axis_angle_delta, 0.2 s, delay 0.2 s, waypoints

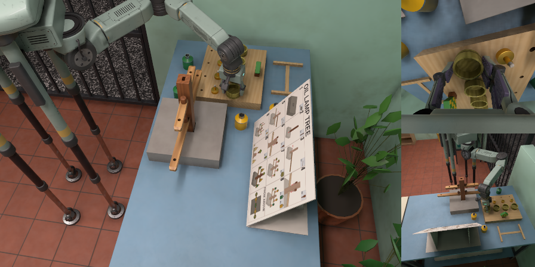R 775 -87 67, 13 17 -98, -82 57 -1, 58. Base. Camera 518 -952 1033, 8 57 -82, 98 -18 -4

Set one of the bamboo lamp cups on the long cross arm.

position: 0.0 0.0 1.0; rotation: 0.28 0.76 0.59 0.9; gripper: 5.6
base: 0.0 0.1 0.0
